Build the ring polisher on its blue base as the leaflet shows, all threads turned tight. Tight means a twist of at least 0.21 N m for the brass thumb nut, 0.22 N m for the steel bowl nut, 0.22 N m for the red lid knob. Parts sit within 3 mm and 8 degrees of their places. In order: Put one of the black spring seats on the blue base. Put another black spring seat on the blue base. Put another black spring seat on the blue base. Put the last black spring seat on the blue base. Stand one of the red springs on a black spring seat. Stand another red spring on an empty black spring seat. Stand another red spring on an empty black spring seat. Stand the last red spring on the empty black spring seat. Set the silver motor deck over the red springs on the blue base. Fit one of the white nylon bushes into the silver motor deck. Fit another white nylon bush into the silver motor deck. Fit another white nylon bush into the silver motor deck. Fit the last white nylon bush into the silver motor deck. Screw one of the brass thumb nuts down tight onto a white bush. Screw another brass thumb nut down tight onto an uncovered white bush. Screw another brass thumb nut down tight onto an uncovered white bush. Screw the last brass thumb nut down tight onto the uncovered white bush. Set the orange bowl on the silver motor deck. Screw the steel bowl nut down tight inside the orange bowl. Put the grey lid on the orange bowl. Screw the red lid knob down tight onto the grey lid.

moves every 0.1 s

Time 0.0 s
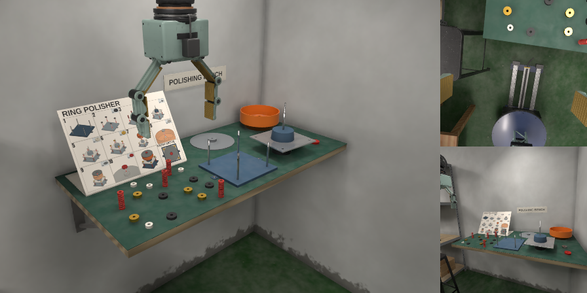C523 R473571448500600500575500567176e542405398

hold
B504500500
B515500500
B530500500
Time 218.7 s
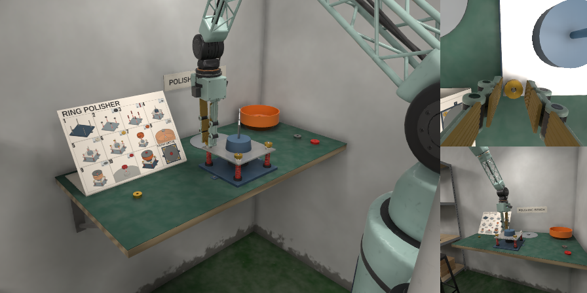C523 R487624564500600501560500420039e524453494

R500500500499460500500
R500500500499460500500
R500500500500461500500
R500500500500461500500
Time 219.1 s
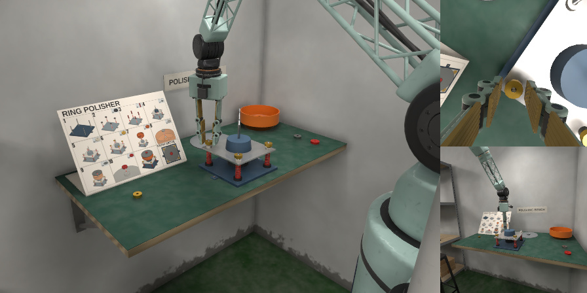C523 R487624564500600500595500470039e525453494

R500500500500461500500
R500501500500460500500
R500500500500460500500
R500500500500461500500
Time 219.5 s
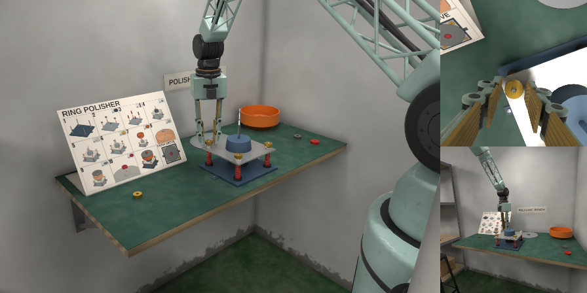C523 R487624564500600500595500530039e525453494

R500500500500461500500
R500500500500460500500
R500500500500460500500
R500500500500461500500
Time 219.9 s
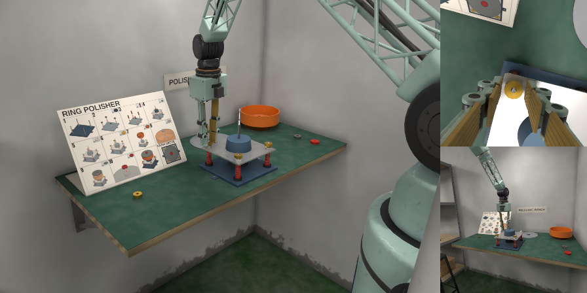C523 R487624564500600500560500580039e525453494

R500500500500461500500
R500500500500460500500
R500500500500460500500
R500500500500461500500
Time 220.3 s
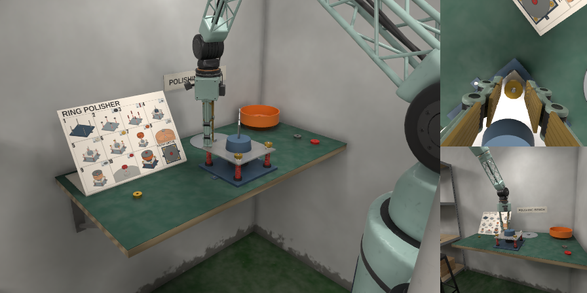C523 R487624564500600500503500600039e525453494

R500500500500461500500
R500500500500461500500
R500500500500461500500
R500500500500460500500
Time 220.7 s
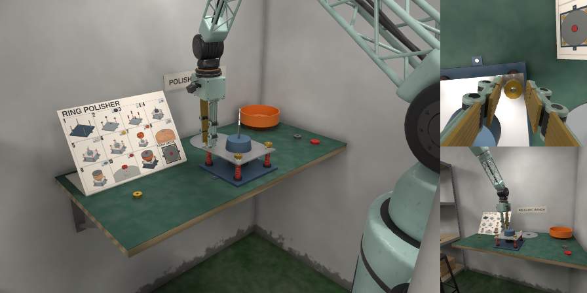C523 R487624564500600500446500584039e524453494

R500500500500460500500
R500500500500460500500
R500500500500461500500
R500500500500461500500
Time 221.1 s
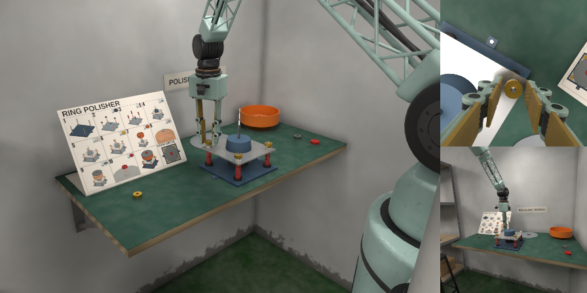C523 R487624564500600500407500537039e524453494

R500500500500464500500
R500500500500471500500
R500500500500480500500
R500500500500491500500
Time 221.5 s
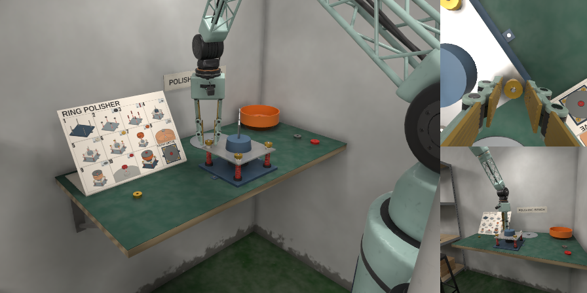C523 R487624564500600500400500499039e524453494

hold
hold
R500500500500500500482
hold
hold
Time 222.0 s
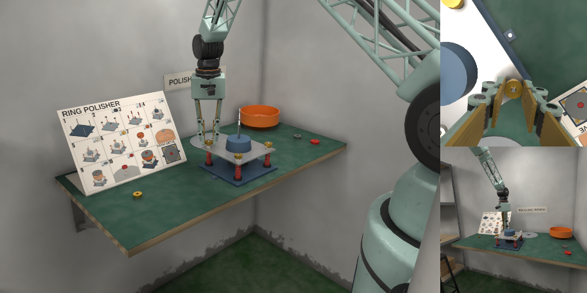C523 R487624564500600500400500499028e524453494

R500500500
hold
hold
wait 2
R500500500500508500500
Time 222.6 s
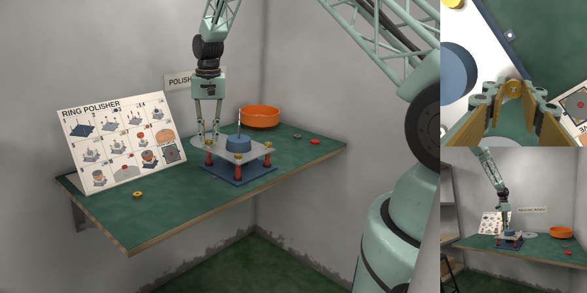C523 R487624564500600500400500499027e524453494

R500500500500518500500
R500500500500528500500
R500500500500536500500
R500500500500539500500
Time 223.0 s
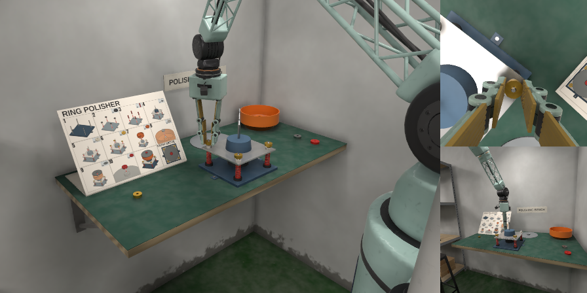C523 R487624564500600500408500538027e524453494

R500500500500539500500
R500500500500540500500
R500500500500540500500
R500500500500539500500
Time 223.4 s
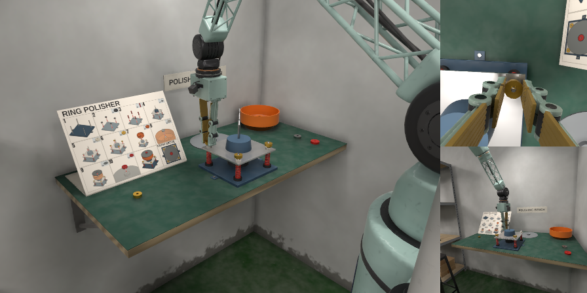C523 R487624564500600500446500584027e524453494

R500500500500539500500
R500500500500540500500
R500500500500540500500
R500500500500540500500
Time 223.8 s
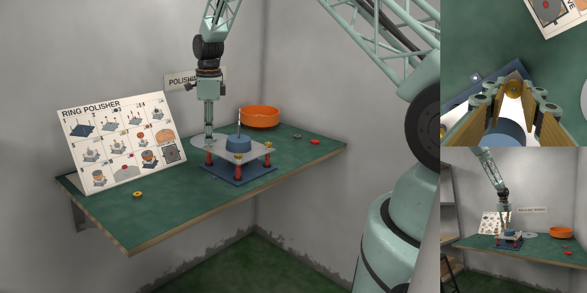C523 R487624564500600500505500600027e525453494

R500500500500540500500
R500500500500540500500
R500500500500539500500
R500500500500539500500
